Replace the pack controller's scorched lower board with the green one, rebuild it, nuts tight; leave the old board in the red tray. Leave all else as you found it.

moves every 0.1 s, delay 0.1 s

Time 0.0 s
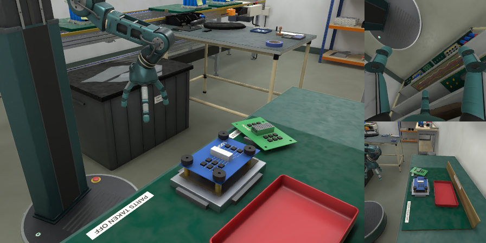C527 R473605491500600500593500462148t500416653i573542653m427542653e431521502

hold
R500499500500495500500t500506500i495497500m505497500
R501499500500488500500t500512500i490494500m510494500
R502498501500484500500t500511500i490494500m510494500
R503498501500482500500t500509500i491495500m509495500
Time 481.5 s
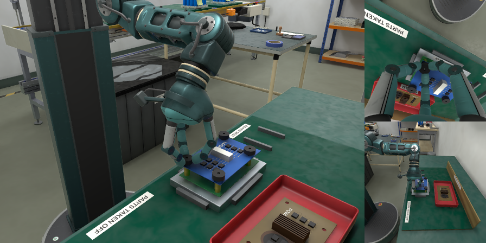C527 R507584384501600499576500565018t500482651i514508651m485508651e469516440

R500499500501525501500
hold
R500499501500503500500
hold
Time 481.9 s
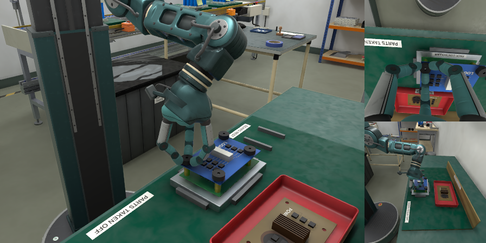C527 R507584384500600500592500539018t500483651i515509651m485508651e475511434

Rt500511495i484491491m514492492
Rt500501500i498499500m502499500
Rt500499500i501500500m499500500
Rt500498500i501500500m499501500
Rt500498499i501500499m499501499
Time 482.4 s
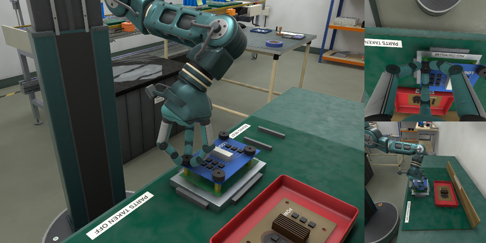C527 R507584384500600500592500539021t500482651i517510652m484509651e475511434

Rt500497499i501501499m498501499
Rt500497500i503502500m497502500
Rt500497500i502501500m498501500
Ri503502500m498501500
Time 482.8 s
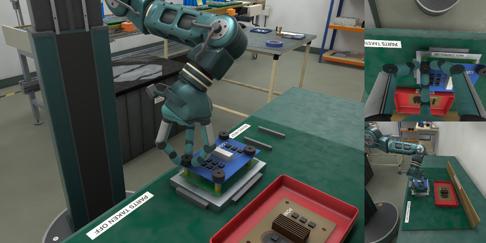C527 R507584384500600500593500537026t500478650i518511652m482510651e475511433

Rt500498501m497502501
Ri503502500
R500498500500498500500t500498502i502501501
R500497500500487500500m498501501
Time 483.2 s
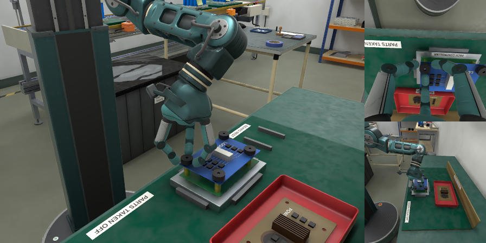C527 R507584384500600500593500537032t500475651i521512652m479512651e475511433

R500498500500467500500
R500500500500452500500
R499500501500447500500
R499500501500446500500
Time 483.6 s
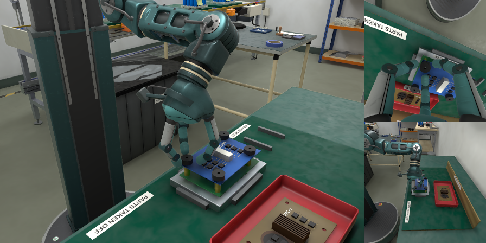C527 R507583384500600500568500573035t500474653i523513653m478513652e470516439

R499500500499447500500
R500500500499448499500t500506500i495497500m504498500
R499500500500450499500
R499501499499457500500t500506500m504498500
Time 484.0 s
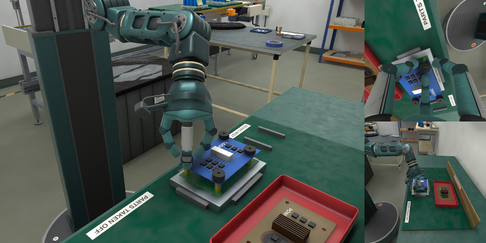C527 R507583384500600500494500600034t500475653i522513653m478513652e458521447

R500502499499476500500t500504500i496498500m504498500
R500503500500492500500t500503499i497498499m502499499
Rt500506497i492495496m507496497
Rt500508496i490494495m509495495
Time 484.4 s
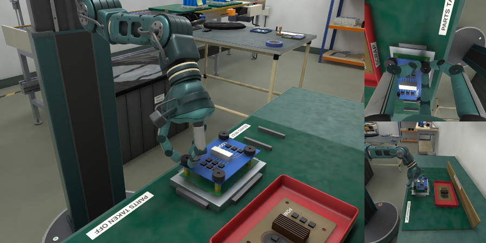C527 R507583384500600500455501589023t500481653i518510653m482510652e455522449

hold
Rm507496497
hold
R500501500500501500500
R500501500500514500500t500512495i484491492m514492493
